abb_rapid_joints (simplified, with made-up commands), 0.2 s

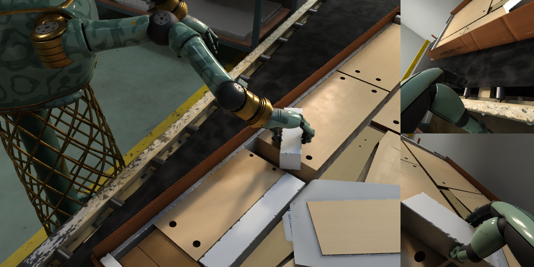R joints 98 -2 -62 71 -45 48 108, 562 -371 108, 34 13 -93, 88 -40 27, 41, tips 12 11 105, 18 65 105, 3 65 105. L joints 134 -6 53 101 90 52 -76, 409 -36 154, 0 0 -100, -100 0 0, 81, tips 13 10 103, 18 -89 104, 3 -89 105. Torso joints 658. Camera 240 -940 688, 14 73 -67, 98 -20 -1
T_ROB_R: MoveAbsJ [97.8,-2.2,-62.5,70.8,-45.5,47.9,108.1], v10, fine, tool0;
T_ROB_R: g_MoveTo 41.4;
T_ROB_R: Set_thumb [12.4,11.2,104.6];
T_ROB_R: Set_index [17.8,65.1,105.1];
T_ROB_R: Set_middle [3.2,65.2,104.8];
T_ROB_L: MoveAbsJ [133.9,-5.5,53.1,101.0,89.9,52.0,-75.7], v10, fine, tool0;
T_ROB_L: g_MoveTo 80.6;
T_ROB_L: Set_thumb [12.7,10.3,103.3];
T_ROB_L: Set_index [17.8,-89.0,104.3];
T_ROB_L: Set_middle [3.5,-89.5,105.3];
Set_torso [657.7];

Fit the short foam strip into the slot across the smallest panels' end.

T_ROB_R: MoveAbsJ [98.0,2.6,-62.9,72.5,-46.0,56.9,101.6], v150, fine, tool0;
T_ROB_R: g_MoveTo 26.7;
T_ROB_R: Set_thumb [13.4,18.2,103.6];
T_ROB_R: Set_index [17.8,61.2,105.2];
T_ROB_R: Set_middle [3.2,63.3,105.0];
T_ROB_L: MoveAbsJ [133.9,-5.4,53.0,101.0,89.9,51.9,-75.7], v10, fine, tool0;
